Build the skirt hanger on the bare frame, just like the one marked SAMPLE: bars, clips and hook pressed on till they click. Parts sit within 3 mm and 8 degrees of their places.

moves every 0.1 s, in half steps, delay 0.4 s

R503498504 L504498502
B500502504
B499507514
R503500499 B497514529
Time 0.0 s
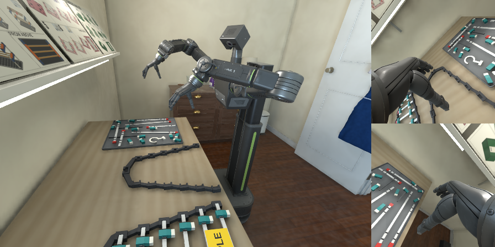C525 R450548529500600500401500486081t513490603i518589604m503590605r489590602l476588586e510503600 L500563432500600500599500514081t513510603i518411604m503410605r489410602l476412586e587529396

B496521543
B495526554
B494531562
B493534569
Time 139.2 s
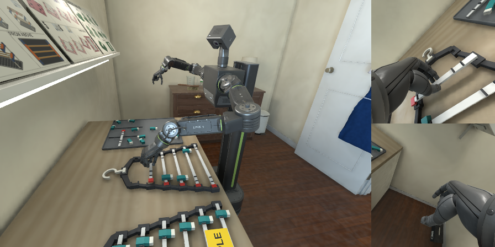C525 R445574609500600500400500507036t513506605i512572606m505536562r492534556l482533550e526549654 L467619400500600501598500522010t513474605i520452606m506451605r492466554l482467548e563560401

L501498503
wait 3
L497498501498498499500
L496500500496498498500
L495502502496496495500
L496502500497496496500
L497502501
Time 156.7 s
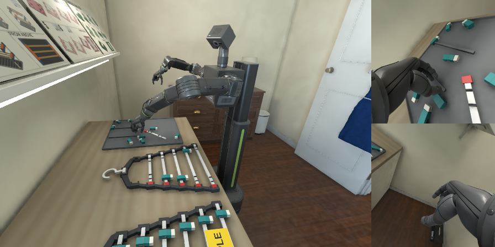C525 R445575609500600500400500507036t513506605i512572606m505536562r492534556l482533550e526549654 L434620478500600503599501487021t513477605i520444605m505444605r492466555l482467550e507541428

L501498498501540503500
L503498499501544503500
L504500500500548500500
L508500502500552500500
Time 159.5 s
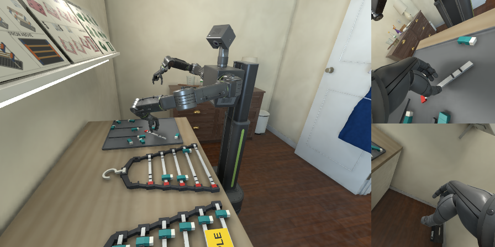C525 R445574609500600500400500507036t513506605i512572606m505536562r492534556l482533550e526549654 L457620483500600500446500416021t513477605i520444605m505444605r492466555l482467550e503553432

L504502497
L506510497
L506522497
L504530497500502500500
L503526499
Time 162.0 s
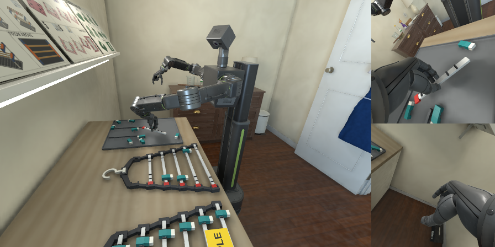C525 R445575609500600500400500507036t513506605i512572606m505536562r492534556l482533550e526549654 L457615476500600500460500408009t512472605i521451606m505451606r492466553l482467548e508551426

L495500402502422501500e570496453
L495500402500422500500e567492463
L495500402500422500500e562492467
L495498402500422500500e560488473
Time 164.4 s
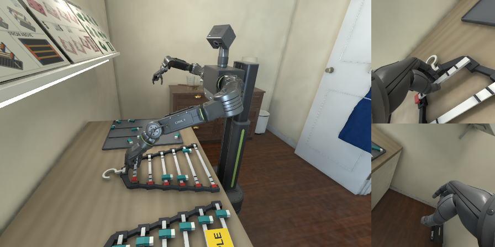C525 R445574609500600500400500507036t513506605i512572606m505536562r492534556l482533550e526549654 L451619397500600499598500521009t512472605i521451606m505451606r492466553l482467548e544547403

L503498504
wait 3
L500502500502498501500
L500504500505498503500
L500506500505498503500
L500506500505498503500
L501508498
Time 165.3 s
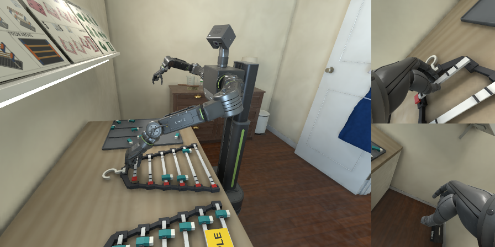C525 R445574609500600500400500507036t513506605i512572606m505536562r492534556l482533550e526549654 L451619398500600499598500521009t512472605i521451606m505451606r492466553l482467548e544547403

L503508499504498502500
L503508499
L502506501
L503504499
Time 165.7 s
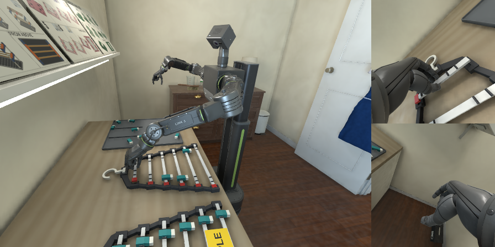C525 R445574609500600500400500507036t513506605i512572606m505536562r492534556l482533550e526549654 L451621397498600502597501523009t512472605i521451606m505451606r492466553l482467548e543548403

L502502496497500501500
L502502496496500500500
L503504499494500499500
L504504502492500498500
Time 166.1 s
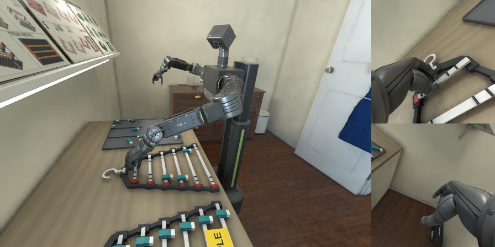C525 R445574609500600500400500507036t513506605i512572606m505536562r492534556l482533550e526549654 L451622397498600504597501523009t512472605i521451606m505451606r492466553l482467548e543548403

L503504504492500498500t501496499
L501502503t500499500i500501500m500501500
Lt500501500i500499500m500499500
L502500501t500501500i500498500m500498500
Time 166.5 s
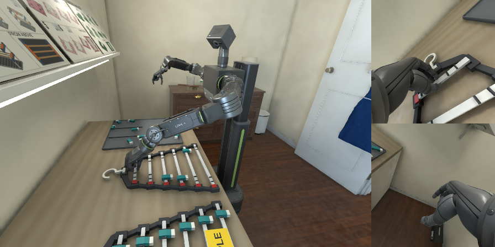C525 R445574609500600500400500507036t513506605i512572606m505536562r492534556l482533550e526549654 L451623397498600502597502523009t512472605i521451606m505451606r492466553l482467548e543549403

Lt500502500i500498500m500498500
Lt500502500i500497500m500497500
Lt500506500i500495500m500495500
Lt500503499m500496499r500500501l500500501
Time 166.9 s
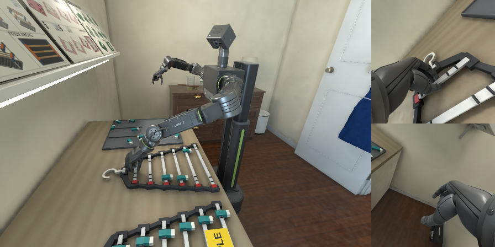C525 R445574609500600500400500507036t513506605i512572606m505536562r492534556l482533550e526549654 L451624397499600498597502523010t512473606i521450606m505450606r492466553l482467548e542549403

Li499498500r500500502
Lt500499499
Ll500500501
hold
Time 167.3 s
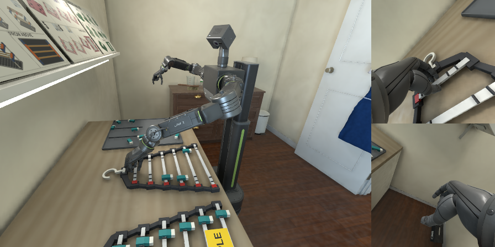C525 R445574609500600500400500507036t513506605i512572606m505536562r492534556l482533550e526549654 L451624397499600498597502523016t512476606i521447606m505447606r492466553l482467548e542549403

Lm500501500
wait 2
L502494501
L502490501
L502486501
L500486500503500499500
L490490502
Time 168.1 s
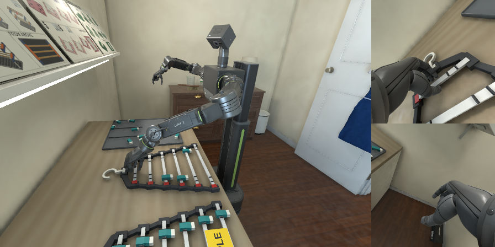C525 R445574609500600500400500507036t513506605i512572606m505536562r492534556l482533550e526549654 L451624397499600498597502523019t512477604i520445606m505445605r492466555l482467550e542549403

L480494503
L478498504501500498500
L482502504
L491510500
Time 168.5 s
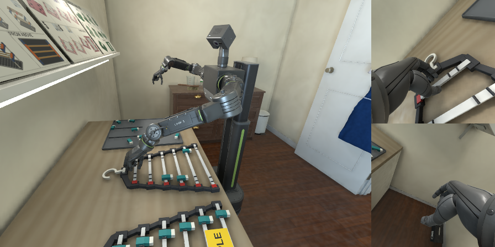C525 R445574609500600500400500507036t513506605i512572606m505536562r492534556l482533550e526549654 L451622397499600499597501523019t512477604i520445606m505445605r492466555l482467550e543548403

L497516501
L503522499
L503528499
L501530498
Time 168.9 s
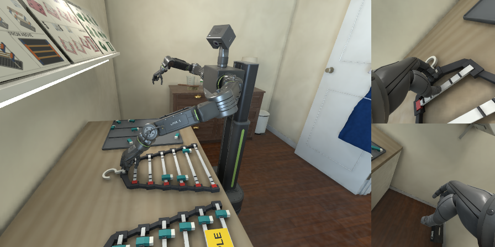C525 R445575609500600500400500507036t513506605i512572606m505536562r492534556l482533550e526549654 L447622398500600500597500523019t512477604i520445606m505445605r492466555l482467550e539548404

Lt502500501
hold
L503530495t504500501
hold
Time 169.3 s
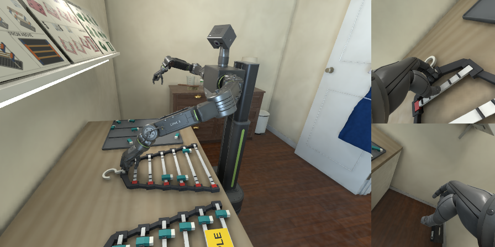C525 R446574609500600499400500507036t513506605i512572606m505536562r492534556l482533550e526549654 L447623398500600500597500523019t511476604i520445606m505445605r492466555l482467550e538549405

L503528495
L501520494t505501502
L500510496e503494499
L500500496t505502502
L501494498
L503492499
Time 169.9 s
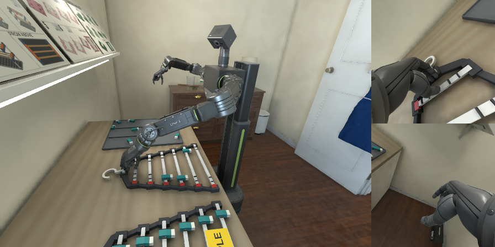C525 R446574609500600499400500507036t513506605i512572606m505536562r492534556l482533550e526549654 L447623398500600500597500523018t511475603i520445606m505445605r492466555l482467550e537549405

hold
Lt499500500
Lt497499499
hold
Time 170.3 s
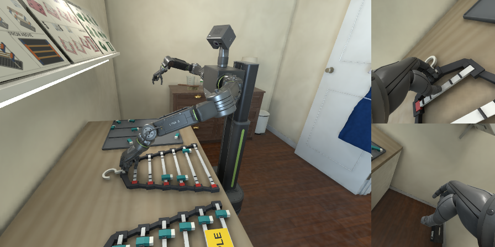C525 R445575609500600500400500507036t513506605i512572606m505536562r492534556l482533550e526549654 L447623397501600500597499523019t514477605i520445606m505445605r492466555l482467550e537548405

hold
hold
L501500498
hold
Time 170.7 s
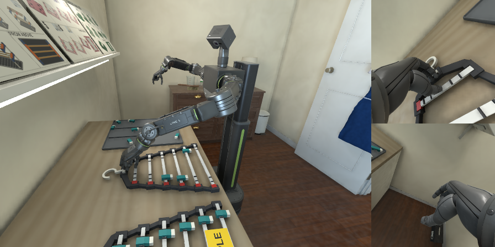C525 R445574609500600500400500507036t513506605i512572606m505536562r492534556l482533550e526549654 L447622398500600500597500523019t514477605i520445606m505445605r492466555l482467550e538548405

hold
hold
L502496501
L502490501
L502482501
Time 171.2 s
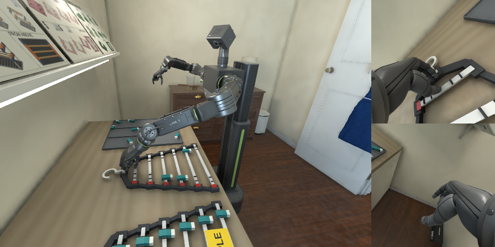C525 R445574609500600500400500507036t513506605i512572606m505536562r492534556l482533550e526549654 L447622397500600500597500523019t513476605i520445606m505445605r492466555l482467550e538548405

L502474501
L502478501
L502484501
hold
hold
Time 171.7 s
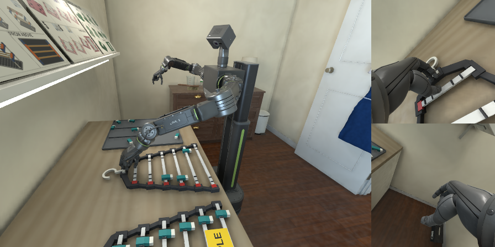C525 R445574609500600500400500507036t513506605i512572606m505536562r492534556l482533550e526549654 L447621397500600500597500523019t513476605i520445606m505445605r492466555l482467550e538547405

hold
hold
Lt500504501i500495501m500503498
Lt499514502i498484502m499513488
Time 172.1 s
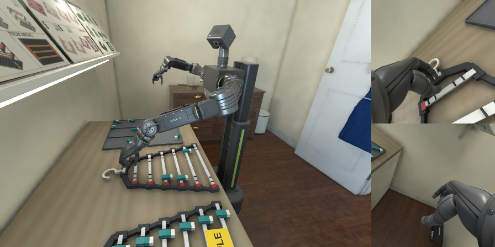C525 R445574609500600500400500507036t513506605i512572606m505536562r492534556l482533550e526549654 L447618397500600500597500523019t513476605i520445606m505445605r492466555l482467550e539547404

Lt500526500i496473500m499519472
Lt500529498i495472497m500515463
Lt501522497i495481496m501506473
hold
Lt500505499m501500496
Li499499500m500499496
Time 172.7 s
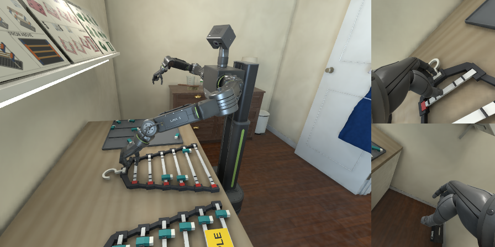C525 R445574609500600500400500507036t513506605i512572606m505536562r492534556l482533550e526549654 L447618397500600500597500523032t512488606i518430608m504458593r492466555l482467550e539547404

hold
hold
L501492507500504500500t500498501i500508502
L498488517500510500500t500492501i500512501
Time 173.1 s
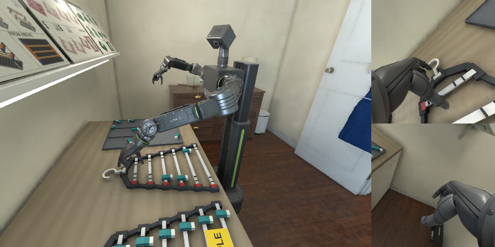C525 R445574609500600500400500507036t513506605i512572606m505536562r492534556l482533550e526549654 L447618397500600500597500523060t513510603i513412604m505464566r492466555l482467550e539547404

L491484538500522500500t500487501
L482486565500536500500i500505500
L472490596500552500500i500505500
L461494620502566501500t500496499e455506521
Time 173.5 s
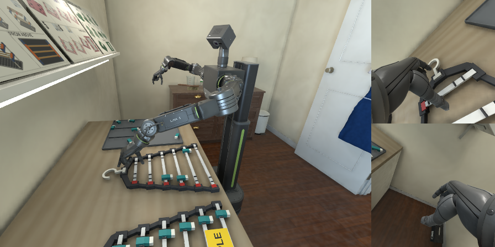C525 R445574609500600500400500507036t513506605i512572606m505536562r492534556l482533550e526549654 L447617398500600500597500523060t513510603i513412604m505463562r492466555l482467550e539546404

L458498636502574501500t500501499i500502500e440510527
L456498642502578501500t500490500i501516499m500500499r500500499
L456498644502580501500t500500499i499500500m500501500r500500501
L458500643502580501500t500491500i500509500m500500499r500501500
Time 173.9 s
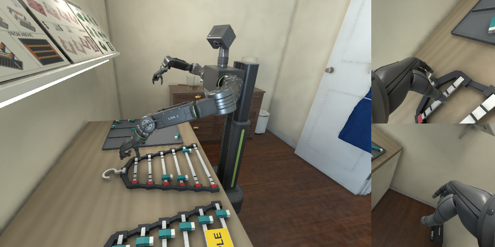C525 R445574609500600500400500507036t513506605i512572606m505536562r492534556l482533550e526549654 L443615408500600499600500503041t513497606i513423605m505463562r492466555l482467550e537546405

L461500633502574501500t499503499i499492500m500500501r500500501
L465502617502564501500t500502500i500495500e423526564
L474512588502548501500
L483520561500534500500
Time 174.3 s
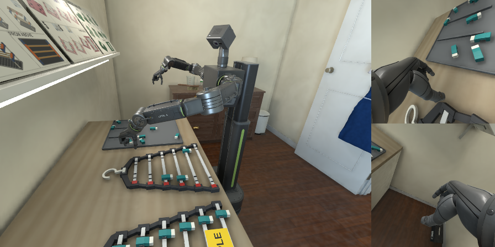C525 R445574609500600500400500507036t513506605i512572606m505536562r492534556l482533550e526549654 L435615432500600500591500458030t513492605i513435605m505463562r492466555l482467550e526549411

L492522532500518500500t500501500
L498516512
L502508501
hold
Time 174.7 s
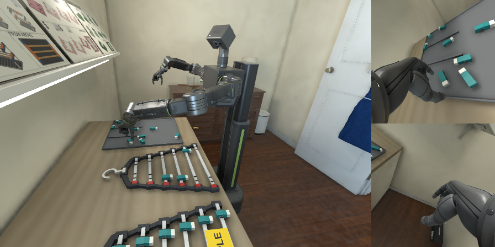C525 R445575609500600500400500507036t513506605i512572606m505536562r492534556l482533550e526549654 L429616453500600500567500425036t513494605i513427605m505463563r492466556l482467550e513554421

hold
hold
L503504499499500502500
L501510498
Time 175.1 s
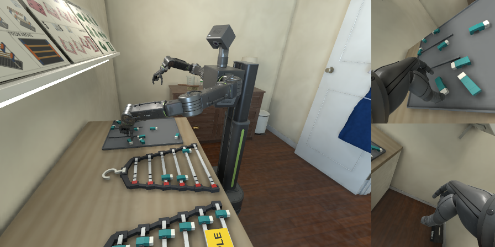C525 R445575609500600500400500507036t513506605i512572606m505536562r492534556l482533550e526549654 L427619458501600500560500420037t513494605i513427605m505463563r492466556l482467550e510557425

L504522497
L503530499
L503526499
L503516499t500498500i500502500
L503506499t500496500i500504500
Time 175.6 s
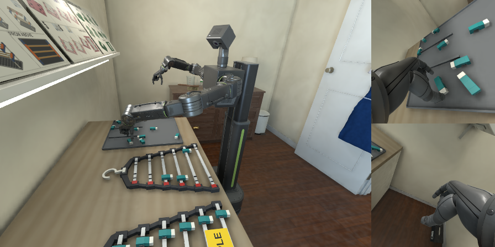C525 R445575609500600500400500507036t513506605i512572606m505536562r492534556l482533550e526549654 L427620458500600500560500420037t513494605i513427605m505463563r492466556l482467550e510557425

L503504499t500496500i500505500
Lt500496500i500505500
Lt500496500i500505500
Lt500496500i500505500
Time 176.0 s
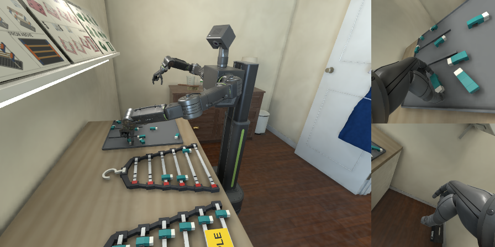C525 R445575609500600500400500507036t513506605i512572606m505536562r492534556l482533550e526549654 L427625457500600500560500420037t513494605i513427605m505463563r492466556l482467550e510560426

Lt500499500i500502500
Lt500493499i500507499m500500498r500500498l500500499
L503498499t500487498i501513498m500500497l500500498
L503492499t501485498i502515498r500500497l501500498
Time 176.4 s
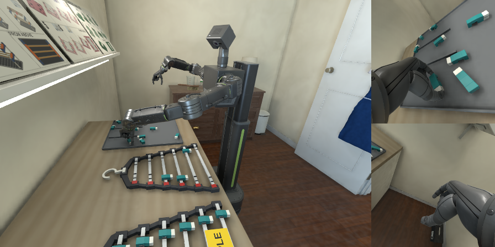C525 R445575609500600500400500507036t513506605i512572606m505536562r492534556l482533550e526549654 L427625457500600500560500420029t513490605i512433606m505463563r492466556l482467550e510561426

L503482499t501483497i502516497m500500497l501499498
L509462496500496500500t501484498m500500497r500500498l501499498
L518446487500490500500r500500498
L540442471500476500500m500500497r500500498l500500498e548452448
L564452457500460500500e572444432
L591470439500444500500m500500498r500500498l500500498e598440421
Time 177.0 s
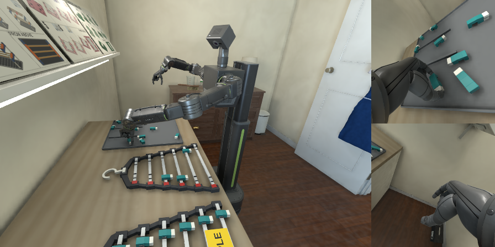C525 R445575609500600500400500507036t513506605i512572606m505536562r492534556l482533550e526549654 L427624457500600500560500420028t513489604i513434605m505463560r492466553l482467548e510560425

Re498496499 L611486427502432501500m500500498r500500498e616446426
L623496422503426499500
L627500422503422499500m500500498r500499498l500499499
L625500421503422499500
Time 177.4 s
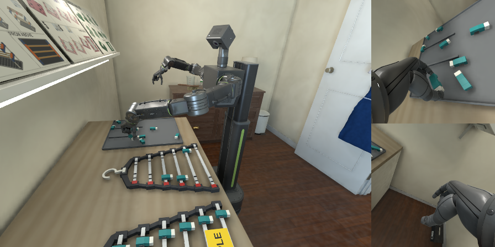C525 R445575609500600500400500507036t513506605i512572606m505536562r492534556l482533550e526549654 L433615453500600499570500429028t513489604i513435605m505463556r492466551l482466545e517552417

L621500421502422501500
L609502426500430500500
L595510435500440500500m500499499r499499499l500500499
L570522453499456497500
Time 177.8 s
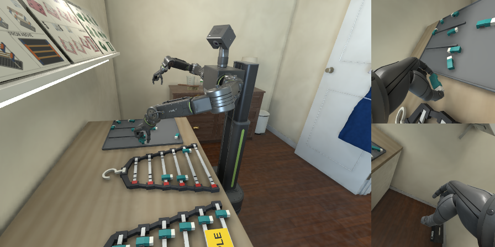C525 R445574609500600500400500507036t513506605i512572606m505536562r492534556l482533550e526549654 L453614440500600500594500465028t513489604i513435605m505463554r492466549l482466544e540544404

L546534468499470497500
L525532484499484497500
L511522492
hold
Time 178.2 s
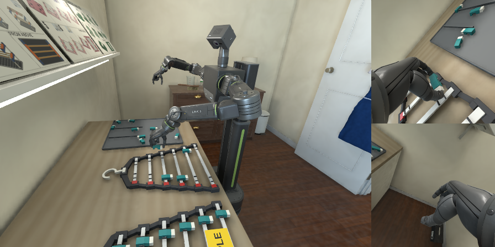C525 R445574609500600500400500507036t513506605i512572606m505536562r492534556l482533550e526549654 L473614427499600501600501508028t513489604i513435605m505463553r492465548l482465543e563548400

hold
hold
L502508501
L502516501498498499500
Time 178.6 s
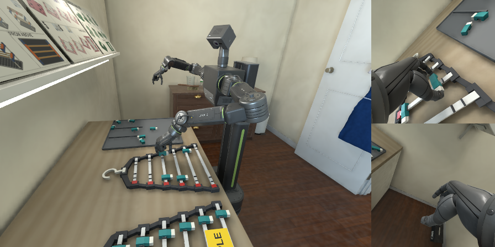C525 R445575609500600500400500507036t513506605i512572606m505536562r492534556l482533550e526549654 L479619423500600500598500521028t513489604i513435605m505462552r491464547l482465543e567550400

L503518499
L503516499
L504514502
L504512502t501487498i501512498
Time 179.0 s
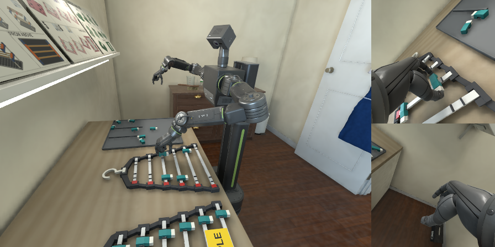C525 R445574609500600500400500507036t513506605i512572606m505536562r492534556l482533550e526549654 L479621423500600500598500521028t513489604i513435605m505462552r491464547l482465543e567550400

Lt500496500i500504500
Lt500501500i500499500
Lt500502500i500499500
Lt500502500i500499500
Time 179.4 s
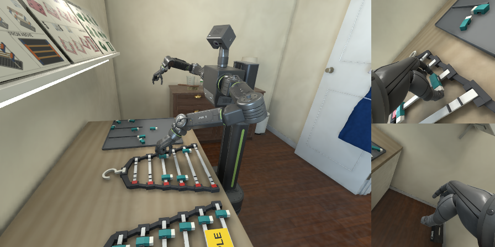C525 R445574609500600500400500507036t513506605i512572606m505536562r492534556l482533550e526549654 L479624423500600500598500522028t513489604i513434605m505462552r491464547l482465543e565550400

Lt500503500i500499500
Lt500505500i500496500m500500502r500500501l500500501
Lt500503500i500496500m500501505r500502503
Lr500501505l500501503
Lm500500505r500501503l501503504
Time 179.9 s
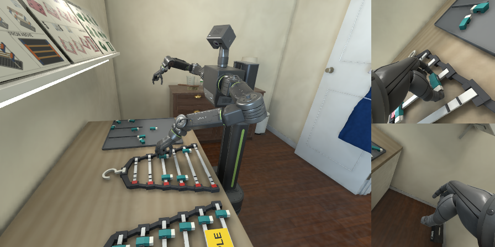C525 R445574609500600500400500507036t513506605i512572606m505536562r492534556l482533550e526549654 L479624423500600500598500522031t513490604i513432605m505462552r491464547l482465543e565550400

Lm500500505r500500502l501502505
Lr500500502l500500503
Lm500501503l500500502
Lr500500502l500500502
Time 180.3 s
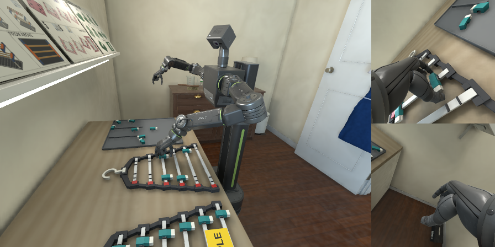C525 R445574609500600500400500507036t513506605i512572606m505536562r492534556l482533550e526549654 L479624423500600500598500522036t513494604i512428605m505463556r491466550l482465544e565550400

Lm500500501r500500502
hold
hold
L502488501499500502500r500500501
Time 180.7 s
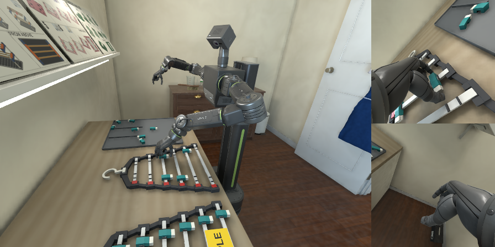C525 R445574609500600500400500507036t513506605i512572606m505536562r492534556l482533550e526549654 L479624423500600500598500522036t513494604i512428605m505464562r491466554l482467549e565550400

L502478501498500504500
L500470500497500505500
L498470499498500508500
L487476495499500511500
L474486493498500512500
L461494493498500512500
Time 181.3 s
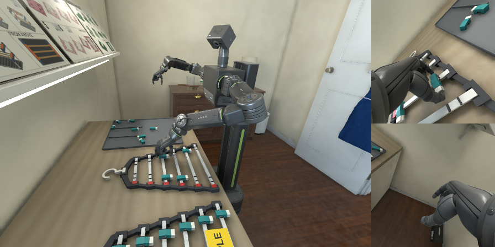C525 R445574609500600500400500507036t513506605i512572606m505536562r492534556l482533550e526549654 L479623423500600499598501522036t513494604i512428605m505463562r491466555l482467550e566550400

L456498493498500512500
L464500495499500511500
L476502494498500508500
L490508497
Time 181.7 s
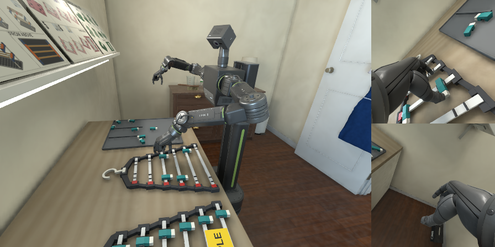C525 R445574609500600500400500507036t513506605i512572606m505536562r492534556l482533550e526549654 L477619422494600498597507522036t513494604i512428605m505463562r491466555l482467550e567550400

L496516498
L500520500
L503526499t500499500
L503526499
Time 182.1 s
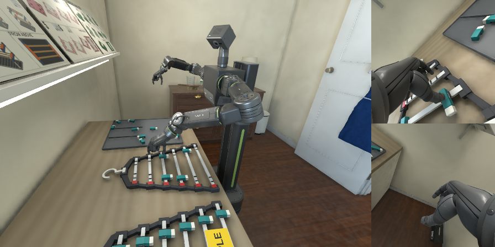C525 R445575609500600500400500507036t513506605i512572606m505536562r492534556l482533550e526549654 L470619421488599497597513522036t513494604i512428605m505463562r491466555l482467550e562550400

L502528496t502499501
Le494500499
Lt504500501
Lt505500501
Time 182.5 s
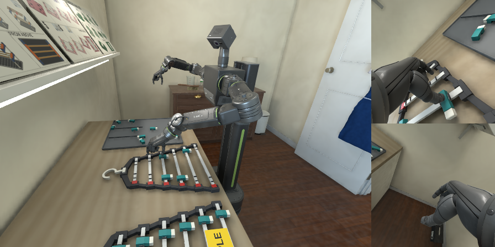C525 R446574609500600499400500507036t513506605i512572606m505536562r492534556l482533550e526549654 L469620422487599497597513522036t511494604i512428605m505463562r491466555l482467550e561550400

Lt506501502
L502518492
L502508492t507501502
L501498494t507501501
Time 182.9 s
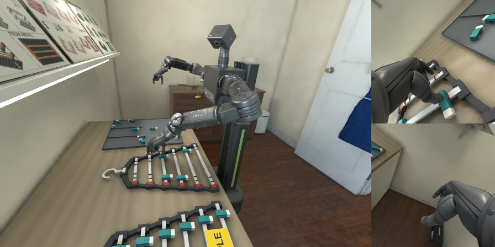C525 R446574609500600499400500507036t513506605i512572606m505536562r492534556l482533550e526549654 L469620422488599497597512522035t509493604i512428605m505463562r491466555l482467550e560550400

L501492494t507502501
L501490498t506501500
hold
Lt497499499
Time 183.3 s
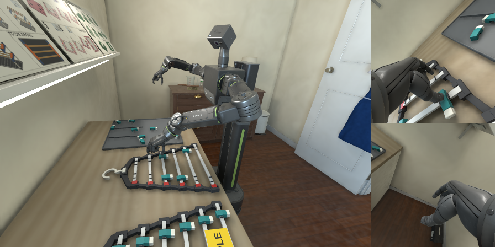C525 R446575609500600500400500507036t513506605i512572606m505536562r492534556l482533550e526549654 L469620422489599497597512522035t511493605i512428605m505463562r491466555l482467550e560550400

Lt495500499
hold
L503498499t498501500i500499500
L501494503
